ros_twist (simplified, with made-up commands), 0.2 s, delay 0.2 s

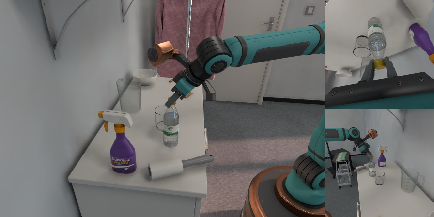R 339 641 1047, 49 31 -82, -54 84 0, 28. Camera -231 998 1413, 75 -43 -51, -49 -87 0

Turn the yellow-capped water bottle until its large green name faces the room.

twist: {linear: {x: 0.001, y: -0.001, z: 0.045}, angular: {x: 0.00, y: 0.00, z: 0.00}}
gripper: {position: 0.025}
